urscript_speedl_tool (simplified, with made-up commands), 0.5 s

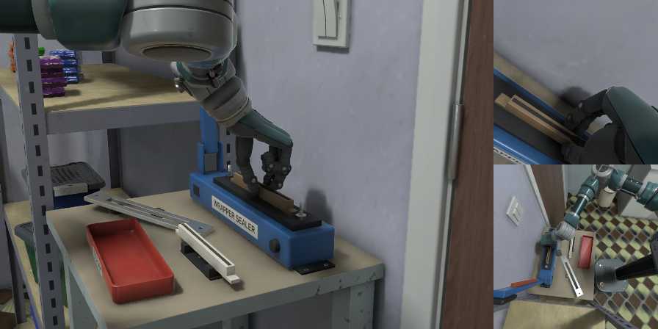R 23 272 882, 0 100 0, 89 0 46, 7, tips 17 37 123, 27 59 125, 10 59 124, -10 40 63, -21 39 56. Base. Camera 350, 0 26 97, 100 1 0

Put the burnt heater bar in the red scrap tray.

speedl(in_tool([0.000, -0.001, 0.000, 0.00, 0.00, 0.01]), a=5)
rq_move(255)
set_thumb([0.000, 0.000, 0.000])
set_index([-0.002, -0.002, -0.001])
set_middle([0.000, 0.000, 0.000])
set_ring([0.000, 0.001, -0.006])
set_little([-0.001, 0.001, -0.005])
set_base([0.000, 0.000, 0.002])
